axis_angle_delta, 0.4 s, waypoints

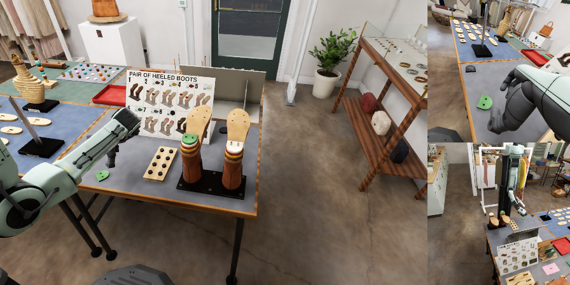R 381 118 88, -24 19 -95, 63 77 -1, 32, tips 21 21 131, 21 91 132, 8 53 89, -13 48 80. Base. Camera -103 -450 714, 73 21 -65, 29 -96 1

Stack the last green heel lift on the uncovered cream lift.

position: -2.0 3.9 -4.9; rotation: 0.31 0.23 0.92 4.6; gripper: 3.2; thumb: 0.0 0.0 0.0; index: 0.0 0.0 0.0; middle: 0.0 0.0 0.0; ring: 0.0 0.0 -0.1
base: 0.0 0.0 0.0
